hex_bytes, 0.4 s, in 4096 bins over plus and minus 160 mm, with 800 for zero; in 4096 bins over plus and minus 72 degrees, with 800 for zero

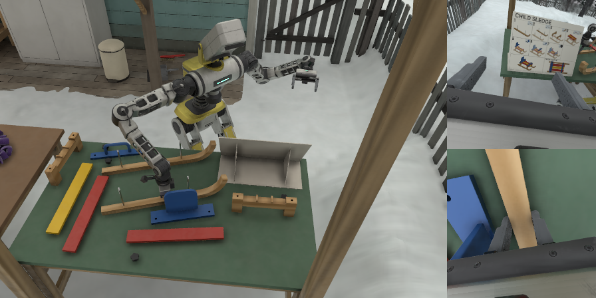R -240 1292 1004, -1 100 0, -23 -1 97, 34. L 458 1054 1577, -22 19 -96, -97 3 23, 110. Base. Camera 1318, 1 69 72, 100 -2 0

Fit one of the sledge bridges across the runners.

8027FD8128008008008A2800800800800800800000800800800
